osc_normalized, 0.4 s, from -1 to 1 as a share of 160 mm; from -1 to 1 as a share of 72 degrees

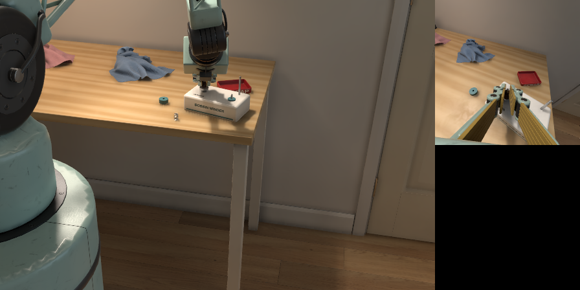R 1059 -72 99, 74 16 -65, 21 -98 0, 12. Camera -498 -382 768, 86 15 -49, 18 -98 3

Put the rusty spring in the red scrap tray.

[-0.003, -0.001, 0.190, 0.000, 0.000, 0.000, 0.91]
